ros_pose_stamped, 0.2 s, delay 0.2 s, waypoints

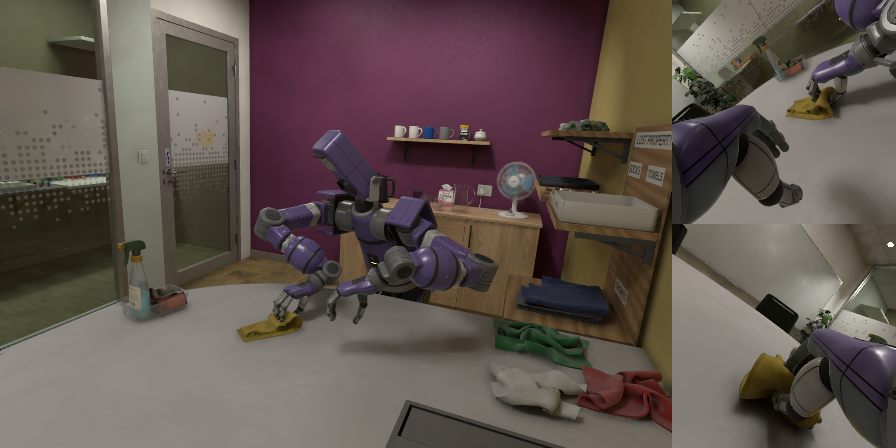R 525 17 25, 51 -8 -86, 84 -13 52, 14, tips 16 37 121, 21 65 124, 4 67 124, -12 65 122. L 517 253 114, 10 -15 -98, -54 83 -18, 47, tips 15 -16 125, 21 -78 126, 4 -78 126, -12 -79 121. Base. Camera 1330 910 617, -74 -64 -22, -66 75 4
right_pose: {position: {x: 0.5250, y: 0.0173, z: 0.0249}, orientation: {x: 0.732, y: 0.626, z: 0.175, w: 0.204}}
right_gripper: {position: 0.0136}
right_thumb: {thumb_x: 0.0162, thumb_y: 0.0372, thumb_z: 0.1215}
right_index: {index_x: 0.0213, index_y: 0.0646, index_z: 0.1245}
right_middle: {middle_x: 0.0043, middle_y: 0.0670, middle_z: 0.1241}
right_ring: {ring_x: -0.0124, ring_y: 0.0655, ring_z: 0.1220}
left_pose: {position: {x: 0.5175, y: 0.2526, z: 0.1138}, orientation: {x: -0.283, y: 0.955, z: -0.085, w: 0.026}}
left_gripper: {position: 0.0468}
left_thumb: {thumb_x: 0.0152, thumb_y: -0.0161, thumb_z: 0.1246}
left_index: {index_x: 0.0209, index_y: -0.0780, index_z: 0.1257}
left_middle: {middle_x: 0.0040, middle_y: -0.0777, middle_z: 0.1255}
left_ring: {ring_x: -0.0123, ring_y: -0.0787, ring_z: 0.1213}
base: {forward: 0.0000, left: 0.0000, turn_left: 0.000}

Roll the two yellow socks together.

right_pose: {position: {x: 0.5288, y: 0.0169, z: 0.0217}, orientation: {x: 0.731, y: 0.625, z: 0.178, w: 0.210}}
right_gripper: {position: 0.0056}
right_thumb: {thumb_x: 0.0162, thumb_y: 0.0443, thumb_z: 0.1203}
right_index: {index_x: 0.0203, index_y: 0.0586, index_z: 0.1235}
right_middle: {middle_x: 0.0043, middle_y: 0.0632, middle_z: 0.1243}
right_ring: {ring_x: -0.0124, ring_y: 0.0617, ring_z: 0.1211}
left_pose: {position: {x: 0.5178, y: 0.2527, z: 0.1138}, orientation: {x: -0.282, y: 0.955, z: -0.085, w: 0.026}}
left_gripper: {position: 0.0463}
left_thumb: {thumb_x: 0.0154, thumb_y: -0.0161, thumb_z: 0.1247}
left_index: {index_x: 0.0209, index_y: -0.0774, index_z: 0.1252}
left_middle: {middle_x: 0.0040, middle_y: -0.0776, middle_z: 0.1250}
left_ring: {ring_x: -0.0123, ring_y: -0.0798, ring_z: 0.1213}
base: {forward: 0.0006, left: -0.0003, turn_left: 0.000}
